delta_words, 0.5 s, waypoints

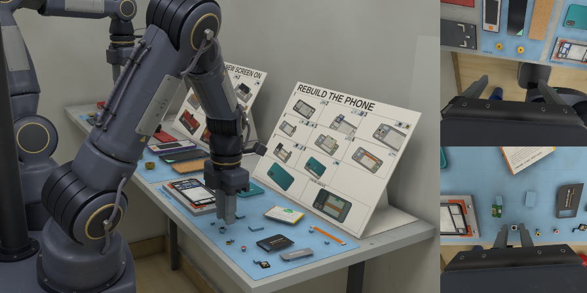R 14 483 986, 0 100 0, 56 0 -83, 24. L -267 274 1363, 0 100 0, 53 0 -85, 110. Base. Camera 515, 0 31 95, 100 0 0

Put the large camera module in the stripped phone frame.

R left 1 down 18 cw 1 L right 0 B500500500
